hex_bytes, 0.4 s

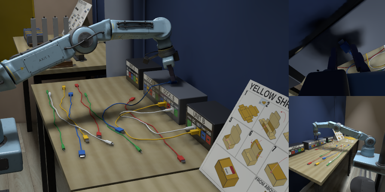R 117 477 1672, 26 97 -1, -4 0 -100, 32. Base. Camera 608, 0 32 95, 100 0 0

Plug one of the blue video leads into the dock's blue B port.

7F08257E38588016B68F1800800800
